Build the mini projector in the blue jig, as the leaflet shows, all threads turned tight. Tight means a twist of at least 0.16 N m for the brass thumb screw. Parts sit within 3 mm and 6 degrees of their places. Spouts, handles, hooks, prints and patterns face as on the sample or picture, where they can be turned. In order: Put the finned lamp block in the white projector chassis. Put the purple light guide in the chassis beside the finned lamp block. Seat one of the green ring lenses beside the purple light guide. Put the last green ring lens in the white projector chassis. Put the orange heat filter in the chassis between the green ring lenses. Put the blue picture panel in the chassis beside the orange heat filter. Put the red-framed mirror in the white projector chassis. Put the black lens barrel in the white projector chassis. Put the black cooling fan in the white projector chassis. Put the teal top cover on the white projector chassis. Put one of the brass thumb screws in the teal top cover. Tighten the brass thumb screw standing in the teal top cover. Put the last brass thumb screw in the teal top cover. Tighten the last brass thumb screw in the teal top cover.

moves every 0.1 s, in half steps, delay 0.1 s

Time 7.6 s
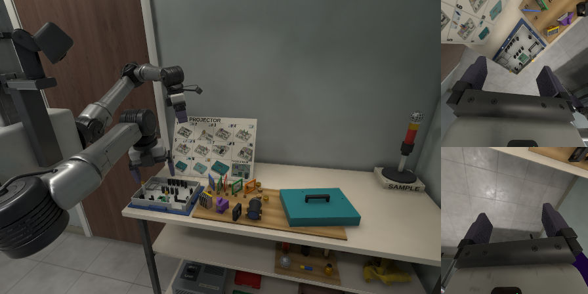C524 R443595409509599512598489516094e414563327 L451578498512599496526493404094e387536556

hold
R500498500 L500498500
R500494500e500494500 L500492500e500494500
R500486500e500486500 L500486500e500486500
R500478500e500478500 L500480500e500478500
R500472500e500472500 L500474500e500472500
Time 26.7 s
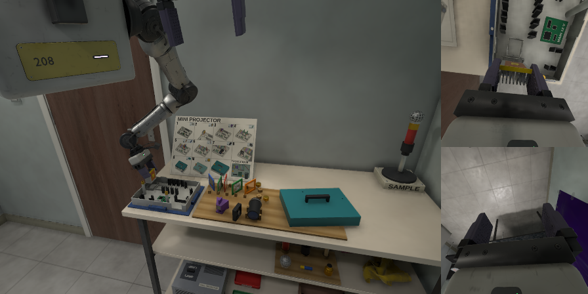C524 R491500353513599508597489477094e433468288 L411639489542590489475499403049e453549516

hold
L500502500
L502506499
L502510499503500501500
L500512500
L500512500
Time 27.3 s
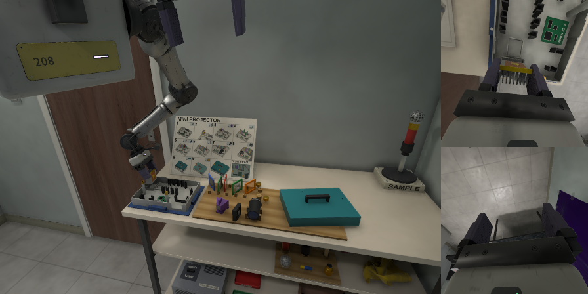C524 R491500353513599508597489477094e433468288 L411641489542590490475500403049e453550515

L500510500
L500510500
L498510501
L498510501
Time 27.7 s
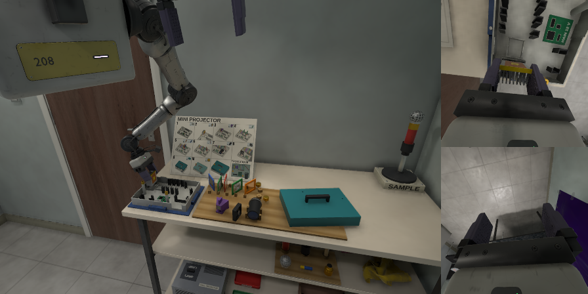C524 R491500353513599508597489477094e433468288 L411643489542590490475500403049e452551514

L500510500
L500510500
L500512500
L500512500
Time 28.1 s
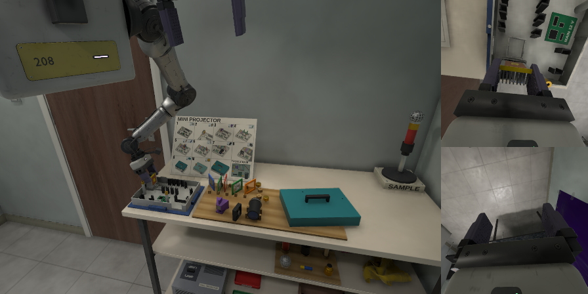C524 R491500353513599508597489477094e433468288 L411646489542590490475500403049e451552514

L500510500
L500510500
L500510500
hold
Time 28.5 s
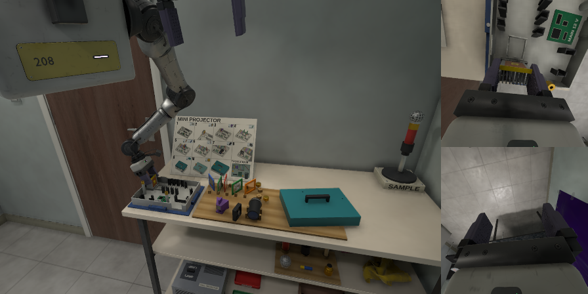C524 R491500353513599508597489477094e433468288 L411648489542590490475500403049e450553512

hold
L500500500500500500500
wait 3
L500500500500500500510
L500500500500500500509
hold
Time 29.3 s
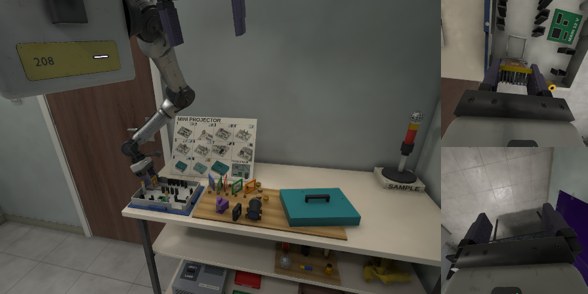C524 R491500353513599508597489477094e433468288 L411648489542590489475500403052e450553512

hold
L500498500
L500488500
L501474502
